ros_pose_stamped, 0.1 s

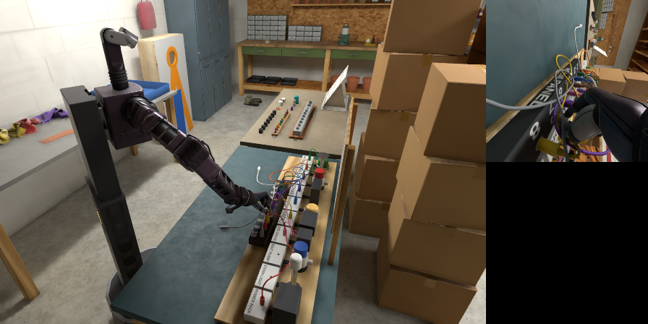R 403 -501 64, 44 -61 -66, 82 58 0, 0, tips 11 31 104, 13 49 106, 6 38 53, -9 35 47, -18 35 43. Base. Camera -214 -1215 838, 49 71 -50, 82 -57 -2
pose: {position: {x: 0.4032, y: -0.5006, z: 0.0645}, orientation: {x: 0.420, y: 0.809, z: -0.187, w: 0.367}}
gripper: {position: 0.0004}
thumb: {thumb_x: 0.0113, thumb_y: 0.0306, thumb_z: 0.1037}
index: {index_x: 0.0132, index_y: 0.0493, index_z: 0.1057}
middle: {middle_x: 0.0057, middle_y: 0.0378, middle_z: 0.0528}
ring: {ring_x: -0.0086, ring_y: 0.0352, ring_z: 0.0473}
little: {little_x: -0.0181, little_y: 0.0347, little_z: 0.0428}
base: {forward: 0.0000, left: 0.0000, turn_left: 0.000}

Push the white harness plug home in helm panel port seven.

pose: {position: {x: 0.4006, y: -0.5025, z: 0.0562}, orientation: {x: 0.419, y: 0.811, z: -0.189, w: 0.362}}
gripper: {position: 0.0003}
thumb: {thumb_x: 0.0157, thumb_y: 0.0544, thumb_z: 0.0928}
index: {index_x: 0.0182, index_y: 0.0217, index_z: 0.0916}
middle: {middle_x: 0.0057, middle_y: 0.0378, middle_z: 0.0527}
ring: {ring_x: -0.0089, ring_y: 0.0354, ring_z: 0.0471}
little: {little_x: -0.0176, little_y: 0.0340, little_z: 0.0434}
base: {forward: 0.0001, left: 0.0000, turn_left: 0.000}
